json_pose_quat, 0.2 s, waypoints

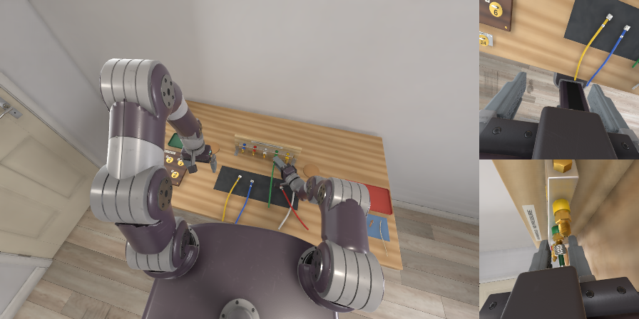R 587 -98 77, 79 59 -15, -3 -21 -98, 28. L 379 220 281, 0 0 -100, 0 -100 0, 94. Camera 12 11 946, 54 8 -84, 15 -99 0
{"right": {"position": [0.587, -0.098, 0.077], "rotation": [0.558, -0.702, 0.288, -0.335], "gripper": 0.028}, "left": {"position": [0.379, 0.220, 0.281], "rotation": [0.000, 1.000, -0.001, -0.001], "gripper": 0.094}}

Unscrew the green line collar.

{"right": {"position": [0.588, -0.098, 0.076], "rotation": [0.560, -0.700, 0.286, -0.338], "gripper": 0.000}}
